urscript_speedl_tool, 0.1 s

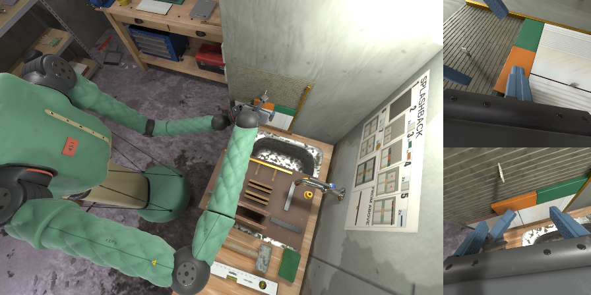R 97 784 492, 33 67 67, 90 0 -44, 108. L 95 842 537, 95 -22 22, 22 97 5, 0. Base. Camera 1053, -10 93 37, 99 10 0

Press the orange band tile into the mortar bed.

speedl(in_tool([0.000, 0.000, 0.000, 0.00, 0.00, 0.00]), a=5) # right
rq_move(5) # right
speedl(in_tool([-0.016, 0.004, 0.011, 0.00, 0.00, 0.00]), a=5) # left
rq_move(255) # left
set_base([0.000, 0.000, 0.00])
